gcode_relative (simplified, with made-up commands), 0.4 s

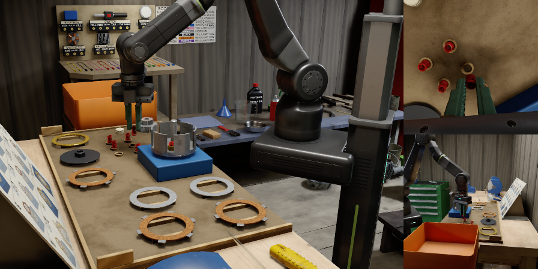R 458 320 960, 0 1 -100, -94 -35 0, 14. Base. Camera -251 1359 1357, 41 -86 -32, -90 -43 2

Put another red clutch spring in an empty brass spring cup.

G91 G1 X-66.0 Y16.6 Z58.4 A0.0 B0.0 C0.0 S11.7
